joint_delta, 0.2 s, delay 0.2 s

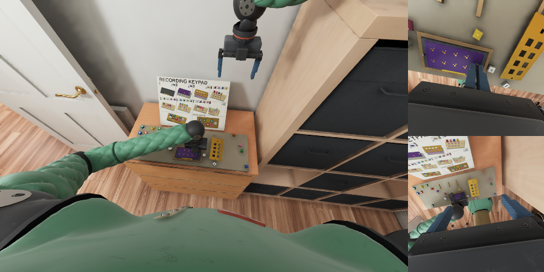R joints 127 30 -125 120 113 -64 74, 637 -62 460, 0 0 -100, 0 -100 0, 110. L joints 30 37 -65 122 42 -98 69, 508 85 54, 0 0 -100, -2 -100 0, 5. Torso joints 837. Camera 133 7 803, 54 5 -84, 10 -100 0

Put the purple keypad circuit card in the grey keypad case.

R500500500499500500500500 L496500498495494509497495
